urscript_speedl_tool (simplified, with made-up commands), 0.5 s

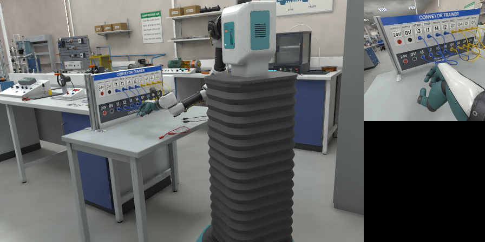R -273 378 1707, -77 64 -7, -27 -23 93, 8, tips 18 31 106, 18 64 108, 7 43 74, -10 40 66, -21 39 60. Base. Camera 1256, -1 25 97, 100 6 0

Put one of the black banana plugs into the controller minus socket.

speedl(in_tool([-0.003, 0.003, -0.005, 0.00, 0.00, 0.00]), a=5)
rq_move(233)
set_thumb([0.000, 0.000, 0.000])
set_index([0.000, 0.000, 0.000])
set_middle([0.000, 0.000, 0.000])
set_ring([0.000, 0.000, 0.000])
set_little([0.000, 0.000, 0.000])
set_base([-0.111, -0.014, -0.473])
